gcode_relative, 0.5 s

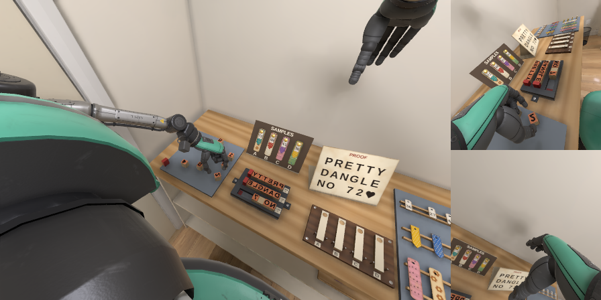R 552 52 1225, 0 0 -100, 100 0 0, 96, tips 15 -12 123, 21 106 124, 4 106 125, -13 107 122, -28 104 102. L 355 313 870, -16 -20 -97, -79 61 0, 24, tips 15 -19 124, 15 -74 126, 7 -43 74, -10 -40 66, -21 -39 59. Base. Head 37 46. Camera 83 49 1388, 52 42 -74, 60 -80 -3

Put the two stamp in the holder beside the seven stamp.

T2 G91 G1 X0.3 Y-0.6 Z-6.6 A0.1 B-0.1 C0.0 S22.1
T2 M100 (thumb) 0.0 -1.6 0.0
T2 M100 (index) 0.0 3.4 -0.5
